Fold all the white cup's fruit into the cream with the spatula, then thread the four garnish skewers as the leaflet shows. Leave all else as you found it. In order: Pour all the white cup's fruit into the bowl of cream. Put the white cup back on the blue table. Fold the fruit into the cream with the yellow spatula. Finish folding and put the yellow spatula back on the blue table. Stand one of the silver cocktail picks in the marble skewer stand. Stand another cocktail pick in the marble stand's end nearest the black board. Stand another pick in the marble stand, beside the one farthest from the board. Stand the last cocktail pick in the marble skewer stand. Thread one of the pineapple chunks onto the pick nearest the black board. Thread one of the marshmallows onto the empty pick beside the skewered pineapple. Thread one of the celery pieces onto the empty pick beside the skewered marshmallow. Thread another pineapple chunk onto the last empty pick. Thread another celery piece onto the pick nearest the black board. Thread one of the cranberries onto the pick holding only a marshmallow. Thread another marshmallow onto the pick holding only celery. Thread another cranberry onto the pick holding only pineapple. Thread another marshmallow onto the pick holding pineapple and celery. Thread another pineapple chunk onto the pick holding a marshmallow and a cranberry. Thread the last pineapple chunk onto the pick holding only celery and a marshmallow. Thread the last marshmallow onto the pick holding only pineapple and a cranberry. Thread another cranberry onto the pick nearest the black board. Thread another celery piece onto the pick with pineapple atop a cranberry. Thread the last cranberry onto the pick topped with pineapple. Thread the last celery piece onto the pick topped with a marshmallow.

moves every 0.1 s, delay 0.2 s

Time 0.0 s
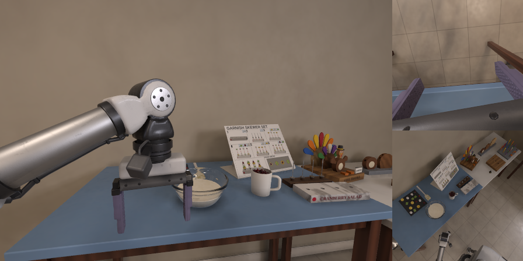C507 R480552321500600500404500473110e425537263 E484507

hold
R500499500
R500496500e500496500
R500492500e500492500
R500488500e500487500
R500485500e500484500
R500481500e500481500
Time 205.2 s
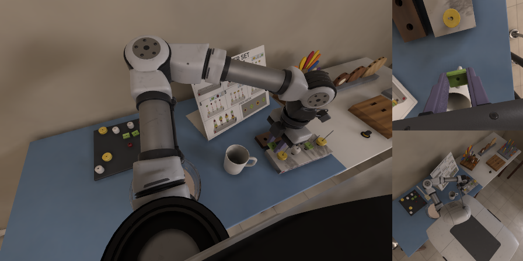C552 R570613324499600499533500406028e480544333 E478552

R520501508
R508501505
hold
hold
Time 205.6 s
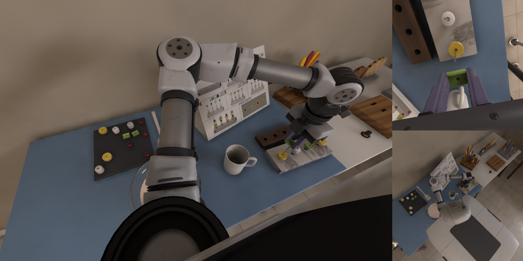C552 R580613327500600500534500406028e490546334 E478552

hold
R504500502
R508501504500501500500
R508503503
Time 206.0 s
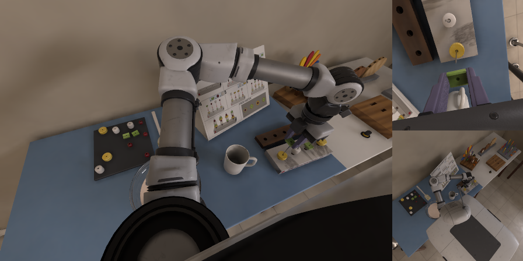C552 R581613327500600500534500406028e491546334 E478552

R506504502
R503505501
R501506501
R500508500
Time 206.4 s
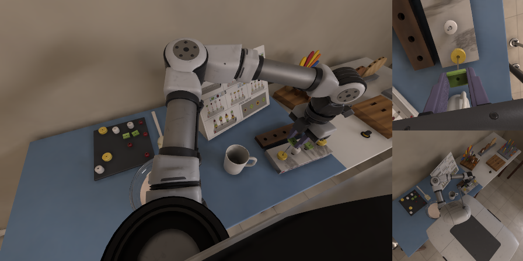C552 R583614328500600500533500406028e493547335 E478552

R500511500
R500514500
R500518500
R500522500
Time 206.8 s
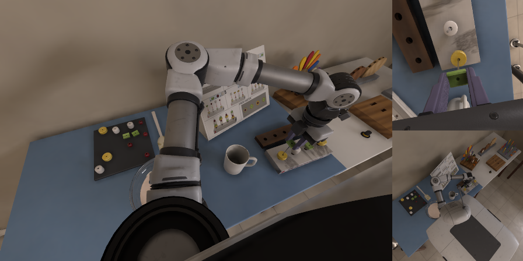C552 R583620328500600500533500406028e494549335 E478552

R500525500
R500525500
R500521500
R500515500
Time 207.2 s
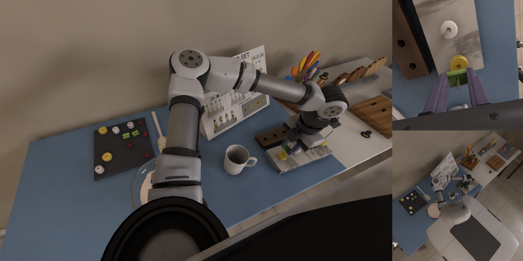C552 R584629328500600500533500406028e495554337 E478552

R500509500
R500505500
hold
hold
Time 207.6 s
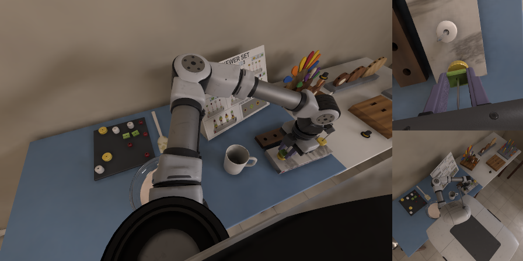C552 R584634328500600500533500406028e495556337 E478552

hold
R500500501500500500513
hold
R500500500
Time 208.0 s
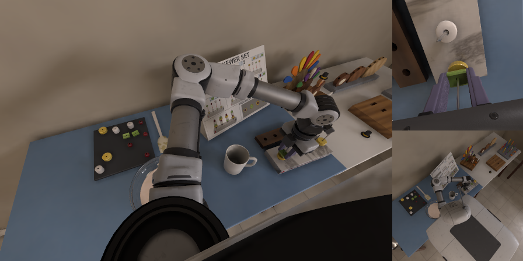C552 R584634328500600500533500406028e495556337 E478552

hold
hold
hold
R500496500
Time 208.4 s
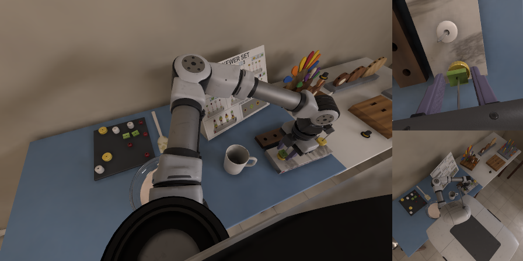C552 R584634328500600500533500406041e495556337 E478552

R500490500
R500480500
R500468500
R497461500500500500491
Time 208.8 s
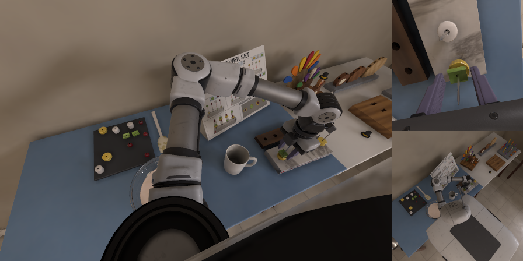C552 R584629328500600500533500406041e495554337 E478552

R492462499
R482472497
R468485496e468493496
R453495495
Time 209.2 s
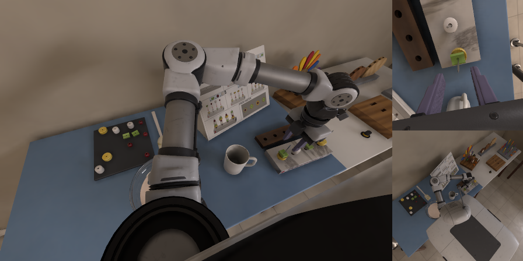C552 R580614328500600500533500406032e489546334 E478552

R442499495
R437501496
R435503499
R435505505
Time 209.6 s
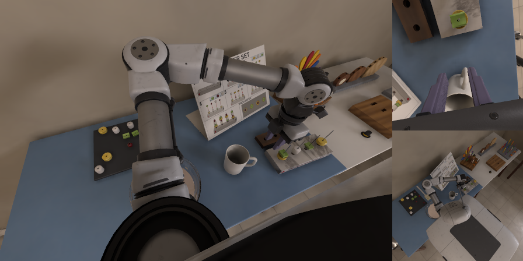C552 R557613326501600501533500406032e466545330 E478552

R436508510499499501500
R437510514
R438511518
R439512520
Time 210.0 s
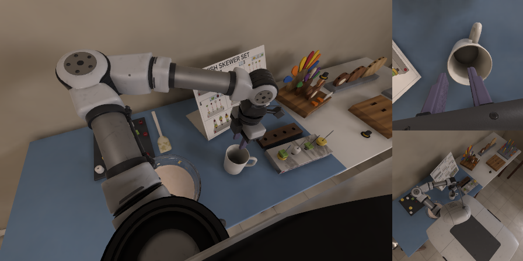C552 R530616330500600500534500406032e440547317 E478552

R440512521e459516463
R440512521
R439512521
R439512520
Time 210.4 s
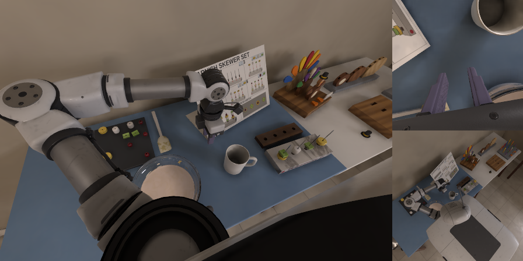C552 R501621339500600500534500406032e422554301 E478552

R440512520
R440512521
R440512521
R440512520
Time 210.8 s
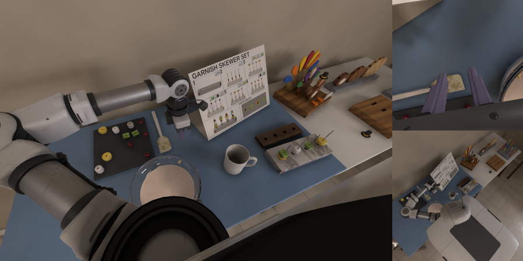C552 R475626348500600500534500406032e412558286 E478552

R440511521500500501500
R445511519
R452509517
R463507513
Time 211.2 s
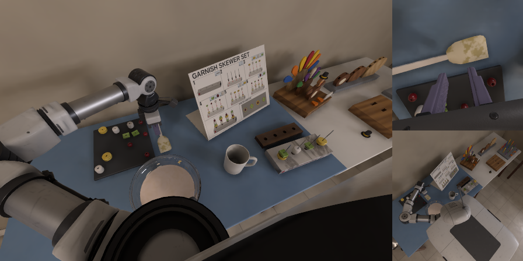C552 R453631356500600500534500406032e408562278 E478552

R476505508
R488503504
R496501502
hold
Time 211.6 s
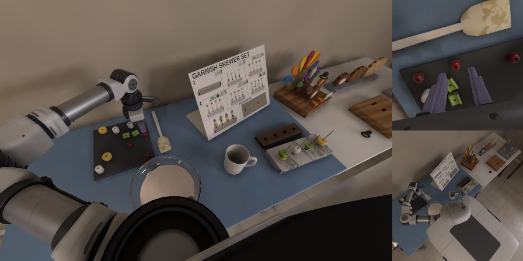C552 R442633360500600500534500406032e407564276 E478552

hold
hold
R501506501
R502514502
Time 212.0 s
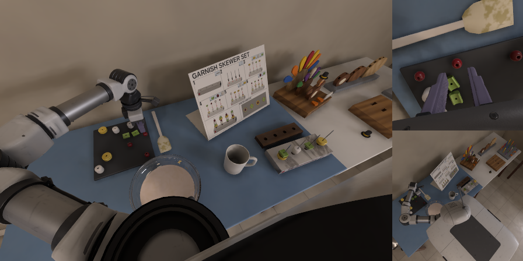C552 R442633360499600500534500406032e407564276 E478552

R502522502
R502525501
R501522500
R500517500
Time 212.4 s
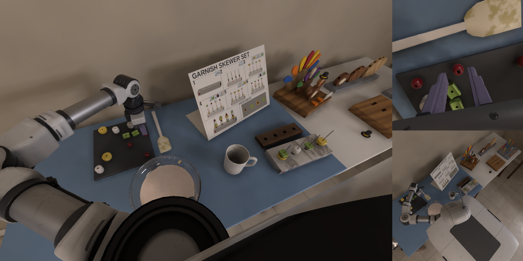C552 R443643360500600500534500406032e408568278 E478552

R500509500
R500503500
R500500500
R500500500500500499497
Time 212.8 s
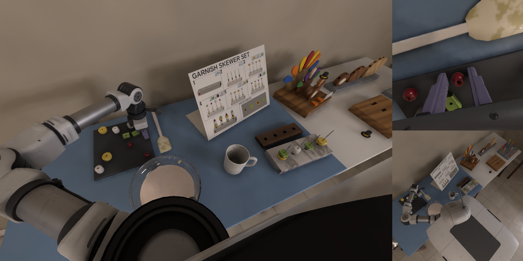C552 R443646360500600500534500406032e408570278 E478552

hold
hold
hold
hold
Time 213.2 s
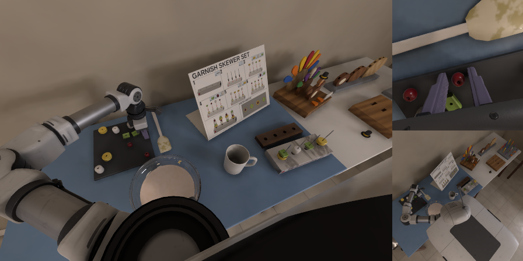C552 R443646361500600500534500406032e407571278 E478552

R500500500500500500497
hold
R500500500500500500497
hold
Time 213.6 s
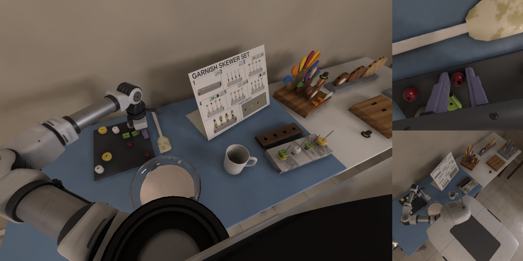C552 R443646361500600500534500406026e407571278 E478552

R500500500500500500497
hold
R500500500500500500497
hold
